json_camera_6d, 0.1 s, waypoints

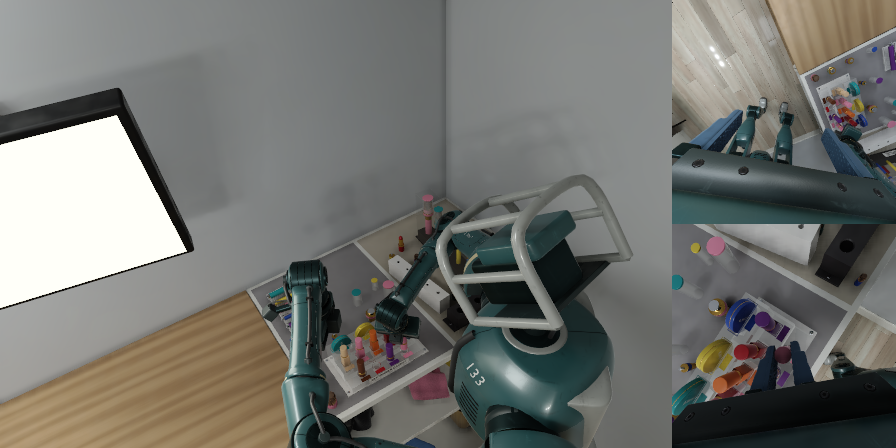R 183 300 1463, 24 41 88, 95 7 -30, 19. L -25 258 1086, 13 78 62, 18 -63 75, 110. Base. Camera 1253, -13 -78 -62
{"right": {"position": [0.183, 0.300, 1.463], "rotation": [0.185, -0.910, 0.371, 0.953, 0.073, -0.295], "gripper": 0.019}, "left": {"position": [-0.025, 0.258, 1.086], "rotation": [-0.976, -0.014, 0.219, 0.179, -0.631, 0.755], "gripper": 0.110}, "base": [0.000, 0.000, 0.000]}

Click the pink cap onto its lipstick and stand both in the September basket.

{"right": {"position": [0.183, 0.300, 1.463], "rotation": [0.185, -0.910, 0.370, 0.952, 0.074, -0.296], "gripper": 0.015}, "left": {"position": [-0.025, 0.258, 1.086], "rotation": [-0.976, -0.013, 0.219, 0.178, -0.631, 0.755], "gripper": 0.110}, "base": [0.000, 0.000, 0.000]}
